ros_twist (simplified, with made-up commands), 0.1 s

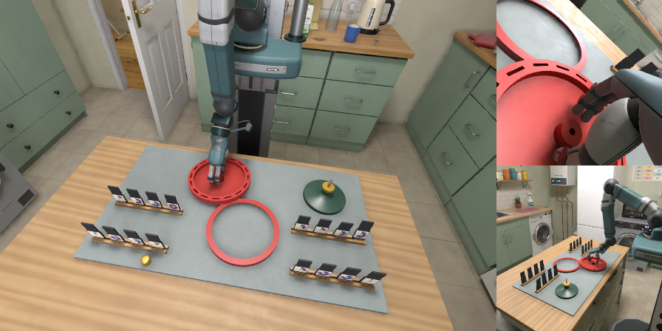R 454 -26 845, 5 1 -100, 99 -12 5, 48, tips 15 16 124, 21 78 125, 4 78 125. Base. Camera 1002 129 1479, -69 -7 -72, -15 99 5

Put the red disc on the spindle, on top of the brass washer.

twist: {linear: {x: 0.000, y: 0.000, z: -0.023}, angular: {x: 0.00, y: 0.00, z: 0.00}}
gripper: {position: 0.048}
thumb: {thumb_x: 0.000, thumb_y: 0.000, thumb_z: 0.000}
index: {index_x: 0.000, index_y: 0.000, index_z: 0.000}
middle: {middle_x: 0.000, middle_y: 0.000, middle_z: 0.000}
cmd_vel: {linear: {x: 0.000, y: 0.000}, angular: {z: 0.00}}
